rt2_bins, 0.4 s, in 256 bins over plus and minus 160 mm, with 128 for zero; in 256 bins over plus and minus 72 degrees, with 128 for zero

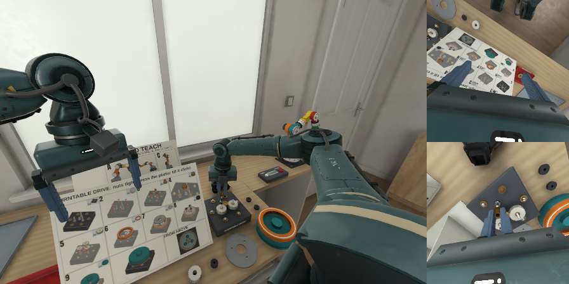R 461 -443 107, 0 0 -100, -65 -76 0, 12. L 412 -65 356, 0 0 -100, 0 100 0, 110. Base. Camera 98 -62 572, 68 -62 -40, -67 -74 0

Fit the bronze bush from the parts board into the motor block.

0 128 128 120 128 128 128 236 128 128 128 128 128 128 0 128 128 128
